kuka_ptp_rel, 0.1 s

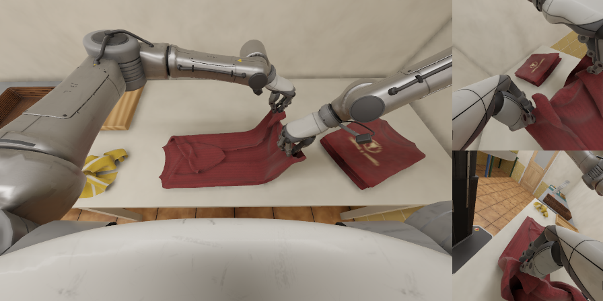R joints 121 69 -148 145 114 -6 -43, 387 -218 203, -2 -3 -100, -4 100 -3, 0, tips 17 40 136, 26 54 136, 6 56 136, -11 52 131. L joints 83 21 -82 93 84 -39 0, 573 -211 201, 0 -7 -100, -3 100 -7, 1, tips 16 -38 135, 24 -54 136, 6 -55 137, -11 -52 132. Torso joints 794. Base. Head 0 60. Camera 123 -11 675, 49 1 -87, 0 -100 -1

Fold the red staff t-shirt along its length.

R: PTP_REL {A1 -0.39, A2 0.59, A3 0.38, A4 -0.11, A5 -0.02, A6 -0.53, A7 -0.28}
L: PTP_REL {A1 0.06, A2 -0.27, A3 -0.02, A4 -0.33, A5 0.09, A6 -0.07, A7 -0.08}
L: GRIP(0.0)
SET_base({forward -0.7, left 24.0, turn_left 0.01})
